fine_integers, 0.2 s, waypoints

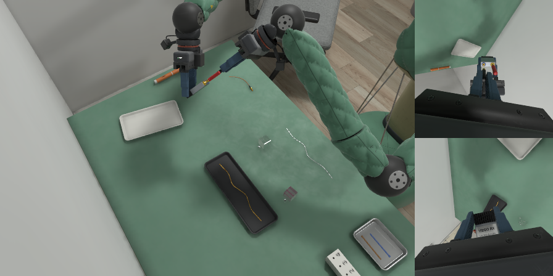R 955 -246 240, 32 50 -80, -65 -50 -57, 43. L 845 -212 312, 75 -24 -62, 67 31 68, 9. Camera 1210 408 1070, -23 -49 -84, -88 48 -4
95504,-24593,23975,-22792,10392,-1172,4280,84503,-21216,31210,14235,17686,3903,872

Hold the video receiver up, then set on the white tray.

95516,-24558,23949,-22802,10388,-1170,3300,84834,-21297,30940,14235,17653,3923,645
